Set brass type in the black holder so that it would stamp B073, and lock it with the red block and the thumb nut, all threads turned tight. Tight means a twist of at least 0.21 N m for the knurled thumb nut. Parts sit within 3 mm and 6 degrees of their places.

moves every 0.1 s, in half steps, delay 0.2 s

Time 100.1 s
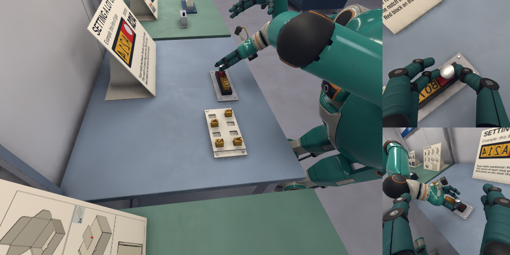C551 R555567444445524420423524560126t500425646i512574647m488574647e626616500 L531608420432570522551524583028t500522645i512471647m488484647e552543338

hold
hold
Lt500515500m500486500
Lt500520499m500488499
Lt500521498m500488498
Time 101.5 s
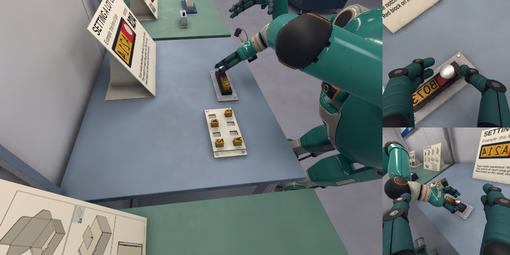C551 R555567444445524420423524560126t500425646i512574647m488574647e626616500 L531609420432570522551524583046t500533645i512471647m488468647e551544338

L498498500494500477500m500505500
L498498500490500470500t500497499i500504499m500503499
L498496500489502466500t500489498i500509498m500509498
L499498502489502466500t500499500i500499500m500501500
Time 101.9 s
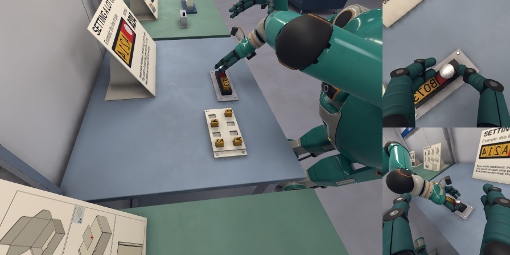C551 R555567444445524420423524560126t500425646i512574647m488574647e626616500 L531609420440577519553521582039t500529645i512474647m488473647e551544337

L496498501490500468500
L496498501490500468500m500496501
L496498501490500468500
L499498502489500466500m500499500
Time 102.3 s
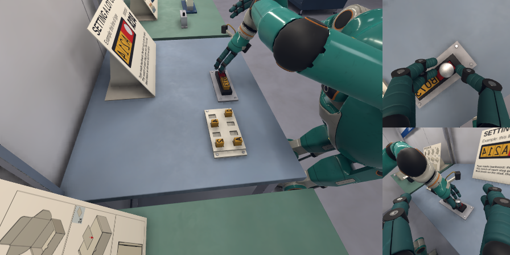C551 R555567444445524420423524560126t500425646i512574647m488574647e626616500 L531609419464593511559513580034t500526645i512475646m488476646e551545338

L499498502491500465500
L497500503492500469500
L496500501492500475500
L500500500494494483500
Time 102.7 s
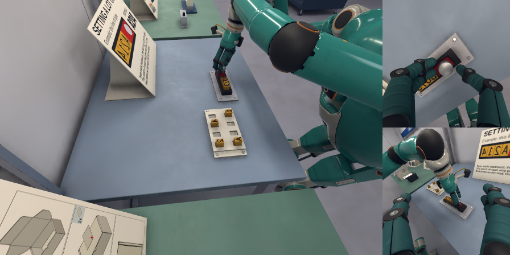C551 R555567444445524420423524560126t500425646i512574647m488574647e626616500 L531608420489599504561504579036t500527645i512474647m488474647e551549343

L500500500498458490500
L500500498499418496500e503488505
L500500498500400500500
L500500498500398500500
